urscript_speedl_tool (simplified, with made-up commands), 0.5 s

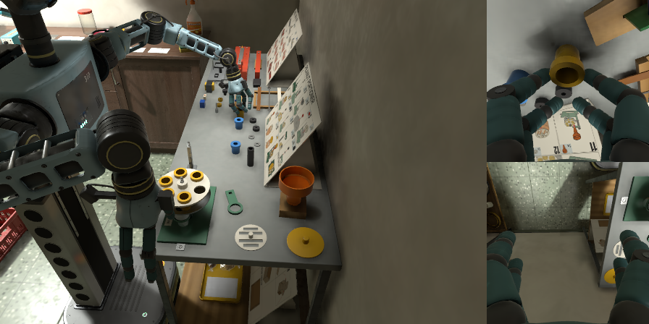R -162 484 360, 0 100 0, 6 0 100, 112, tips 19 -66 131, 19 66 131, -19 66 131, -19 -66 131. L 5 723 1225, 29 94 -19, 55 0 83, 32, tips 18 23 131, 19 -25 132, -19 -13 128, -19 13 128. Base. Camera 1631, 0 64 77, 100 0 0

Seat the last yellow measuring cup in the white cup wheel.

right: speedl(in_tool([0.000, 0.000, 0.000, 0.00, 0.00, 0.00]), a=5)
right: rq_move(0)
right: set_thumb([0.000, 0.000, 0.000])
right: set_index([0.000, 0.000, 0.000])
right: set_middle([0.000, 0.000, 0.000])
right: set_ring([0.000, 0.000, 0.000])
left: speedl(in_tool([-0.023, -0.014, -0.045, 0.00, 0.00, 0.00]), a=5)
left: rq_move(216)
left: set_thumb([0.000, 0.000, 0.000])
left: set_index([0.000, 0.000, 0.000])
left: set_middle([0.000, 0.000, 0.000])
left: set_ring([0.000, 0.000, 0.000])
set_base([0.000, 0.000, 0.000])
